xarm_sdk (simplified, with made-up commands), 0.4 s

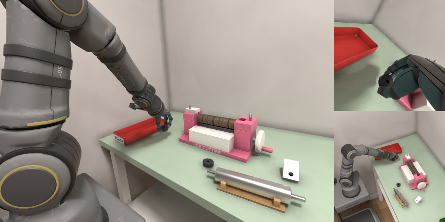R 486 107 61, 12 16 -98, 99 1 12, 27, tips 13 20 104, 18 59 105, 3 60 105. Base. Camera 21 -308 313, 74 62 -28, 62 -78 -8
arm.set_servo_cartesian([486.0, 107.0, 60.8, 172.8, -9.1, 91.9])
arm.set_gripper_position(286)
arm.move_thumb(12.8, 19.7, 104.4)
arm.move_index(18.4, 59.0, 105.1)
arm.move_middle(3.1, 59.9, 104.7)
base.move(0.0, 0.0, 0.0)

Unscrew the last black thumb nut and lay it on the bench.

arm.set_servo_cartesian([479.4, 111.6, 19.9, 180.3, -0.2, 85.3])
arm.set_gripper_position(130)
arm.move_thumb(13.7, 32.3, 101.2)
arm.move_index(17.9, 51.1, 103.3)
arm.move_middle(3.2, 56.3, 103.7)
base.move(0.0, -0.1, 0.0)
